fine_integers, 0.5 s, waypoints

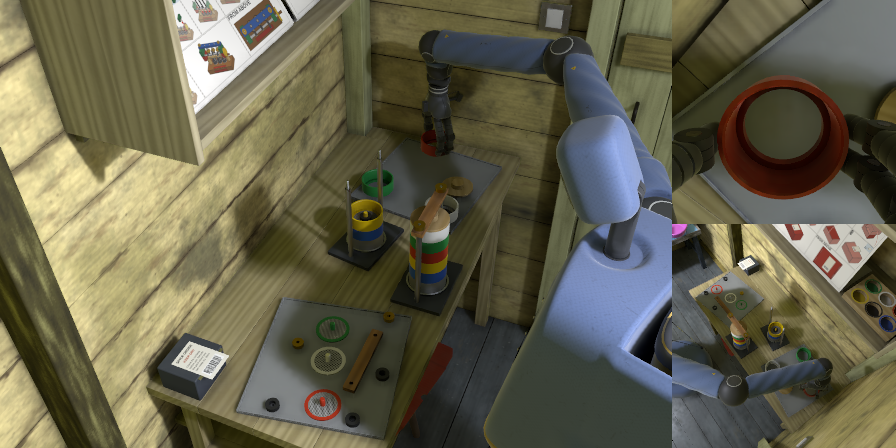R 925 -641 93, 1 -1 -100, -89 46 -1, 90, tips 0 -59 176, 15 55 178, -15 53 178. Base. Camera -272 932 1432, 56 -52 -65, -71 -70 -5
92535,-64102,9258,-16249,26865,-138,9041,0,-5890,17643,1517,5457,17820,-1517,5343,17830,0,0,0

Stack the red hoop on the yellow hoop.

85572,-52645,22783,-16268,26889,-86,7581,0,-4555,17628,1517,4395,17780,-1517,4297,17799,0,3,-2
